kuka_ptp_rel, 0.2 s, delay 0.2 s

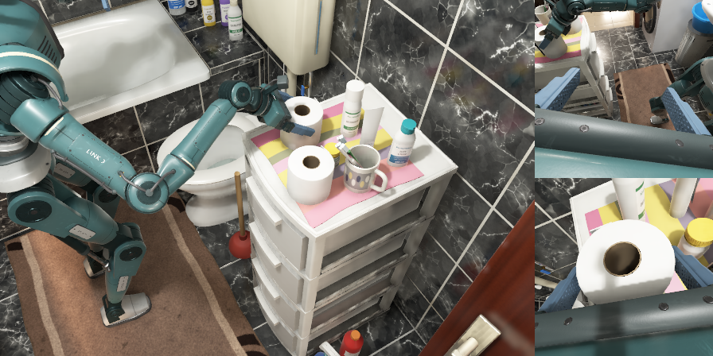R joints 36 42 -29 94 -158 63 38, 638 -349 993, 79 -13 -60, -17 -98 -1, 110. L joints 51 40 -24 118 -68 84 -46, 366 77 1183, -12 -86 -49, -93 27 -25, 110. Torso joints 443. Camera 147 -1082 1844, 29 55 -78, 88 -48 -1

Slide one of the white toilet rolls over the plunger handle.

R: PTP_REL {A1 0.03, A2 -0.04, A3 -0.02, A4 -0.06, A5 -0.02, A6 0.00, A7 -0.02}
L: PTP_REL {A1 -0.01, A2 0.00, A3 0.01, A4 -0.05, A5 0.01, A6 0.02, A7 -0.04}
